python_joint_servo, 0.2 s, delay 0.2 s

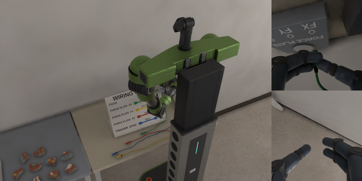R joints 47 40 41 10 -102 13, 511 -653 4, 22 -22 -95, 44 -85 30, 21, tips 0 -20 146, 12 19 147, -12 19 147. L joints -60 22 71 -66 -92 -40, 527 -205 103, 73 -16 -66, 36 92 17, 0, tips 0 7 128, 12 1 128, -12 -12 132. Torso joints 631. Base. Camera -890 757 1487, 68 -35 -65, -48 -88 -3
right.servo_j([0.820, 0.698, 0.720, 0.177, -1.776, 0.232])
right.gripper.move(0.021)
right.move_thumb(0.000, -0.020, 0.146)
right.move_index(0.012, 0.019, 0.147)
right.move_middle(-0.012, 0.019, 0.147)
left.servo_j([-1.054, 0.386, 1.240, -1.160, -1.609, -0.693])
left.gripper.move(0.000)
left.move_thumb(0.000, 0.007, 0.128)
left.move_index(0.012, 0.001, 0.128)
left.move_middle(-0.012, -0.012, 0.132)
torso.move(0.631)
base.move(0.000, 0.000, 0.000)

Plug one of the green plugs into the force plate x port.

right.gripper.move(0.023)
right.move_thumb(0.000, -0.021, 0.146)
left.servo_j([-1.055, 0.384, 1.207, -1.165, -1.587, -0.638])
left.move_thumb(0.000, 0.000, 0.123)
left.move_index(0.012, 0.003, 0.127)
left.move_middle(-0.012, -0.003, 0.127)
